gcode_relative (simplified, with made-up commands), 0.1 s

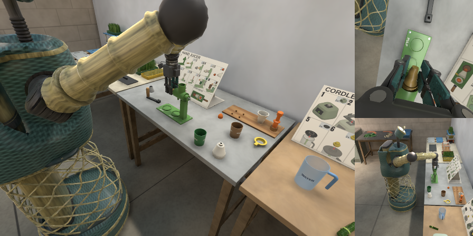R 618 -137 151, 1 0 -100, 99 15 1, 28. Base. Camera 114 -908 586, 48 67 -56, 83 -56 3

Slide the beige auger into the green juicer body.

G91 G1 X0.6 Y-2.6 Z-0.4 A0.0 B0.0 C0.0 S0.4
